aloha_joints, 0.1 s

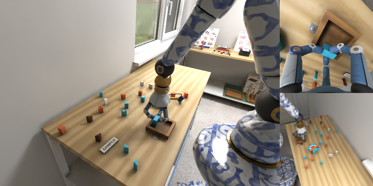R joints 4 25 0 128 3 28 -97, 412 -19 36, -1 3 -100, 0 100 3, 21, tips 0 -18 132, 16 9 133, -17 9 132. Torso joints 510. Base. Camera 247 479 489, 40 -75 -52, -87 -50 5
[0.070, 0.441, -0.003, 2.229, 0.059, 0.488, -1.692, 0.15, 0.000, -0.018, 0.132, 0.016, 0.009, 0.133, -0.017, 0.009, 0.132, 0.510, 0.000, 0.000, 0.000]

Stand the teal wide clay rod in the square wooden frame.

[0.072, 0.459, -0.002, 2.225, 0.060, 0.473, -1.693, 0.04, 0.000, -0.017, 0.131, 0.012, 0.007, 0.130, -0.013, 0.007, 0.130, 0.510, 0.000, 0.000, 0.000]
